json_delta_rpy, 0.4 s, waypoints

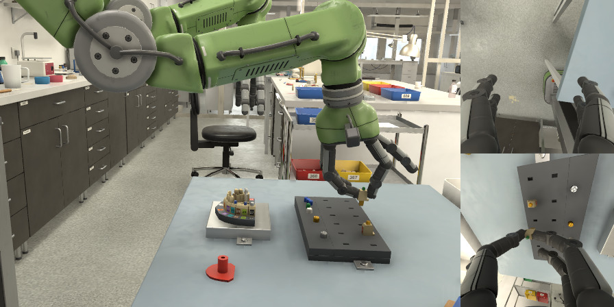R 574 -86 78, 24 14 -96, -96 21 -20, 9, tips 18 -25 147, 18 0 140, -18 8 146, -18 -99 132. L 453 332 157, 0 0 -100, 0 -100 0, 126, tips 18 74 147, 18 -74 147, -18 -74 147, -18 74 147. Base. Camera 307 -755 298, 9 97 -24, 100 -9 2

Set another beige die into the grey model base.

{"right": {"position": {"x": -133.0, "y": 60.4, "z": 21.9}, "rotation": {"roll": -0.4, "pitch": -1.3, "yaw": -27.0}, "grip": 0.00, "thumb": {"thumb_x": 0.0, "thumb_y": 9.1, "thumb_z": -2.5}, "index": {"index_x": 0.0, "index_y": -9.1, "index_z": -5.1}}, "left": {"position": {"x": -0.4, "y": 0.3, "z": 0.1}}, "base": {"forward": -0.2, "left": 0.0, "turn_left": 0.0}}
